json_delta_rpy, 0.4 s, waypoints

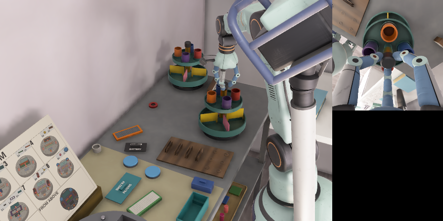R 251 -338 222, 0 0 -100, 0 -100 0, 24, tips 0 -19 146, 18 10 146, -18 10 146. Base. Camera -8 947 1025, 30 -76 -58, -94 -35 -3

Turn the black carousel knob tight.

{"arm": {"position": {"x": -0.4, "y": -1.5, "z": -0.1}, "rotation": {"roll": 0.2, "pitch": 0.1, "yaw": -50.7}, "grip": 0.07, "thumb": {"thumb_x": 0.0, "thumb_y": 23.9, "thumb_z": -12.9}, "index": {"index_x": -28.8, "index_y": -14.9, "index_z": -18.9}, "middle": {"middle_x": 27.8, "middle_y": -17.5, "middle_z": -18.9}}, "base": {"forward": -0.1, "left": -0.1, "turn_left": 0.0}}
